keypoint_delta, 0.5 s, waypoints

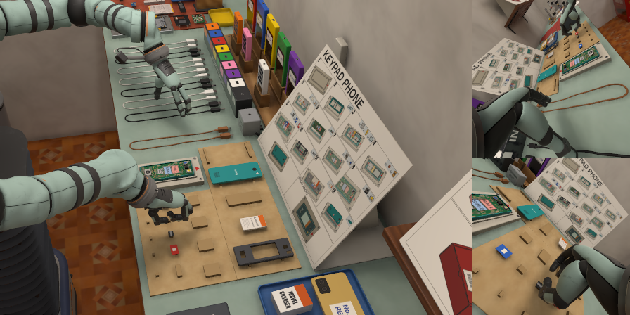R -102 885 776, 3 100 1, 97 -3 22, 6, tips 15 26 90, 15 53 92, 5 37 62. L -137 852 1144, 0 100 0, -76 0 66, 81, tips 13 10 103, 18 -89 104, 3 -90 105. Base. Camera 922, 2 67 74, 100 -4 0

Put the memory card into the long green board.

R499507487496500499505500501t500501500i500500500m500500500 L501500500500501501500501501 B500500500
